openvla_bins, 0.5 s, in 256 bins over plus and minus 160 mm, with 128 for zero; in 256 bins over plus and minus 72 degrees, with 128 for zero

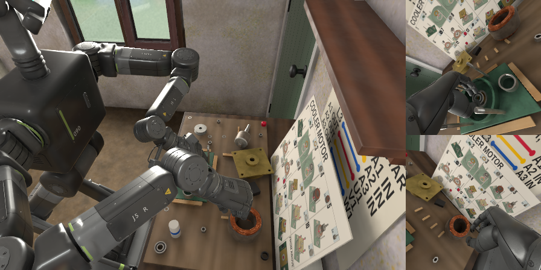R 72 180 640, 3 71 71, 99 -10 6, 9, tips 15 30 125, 15 64 126, 6 44 74, -10 40 66, -21 39 59. L -34 108 882, 7 59 80, -100 4 6, 14, tips 15 -34 123, 23 -62 124, 6 -65 124, -10 -40 62, -21 -39 56. Base. Camera 744, -3 -71 -70

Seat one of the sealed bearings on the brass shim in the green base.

128 128 128 128 128 128 24 128 128 128 128 128 128 128 128 128 128 128 128 128 128 128 129 123 124 116 129 133 33 126 137 133 129 125 130 128 126 131 128 128 132 127 128 131 128 128 128
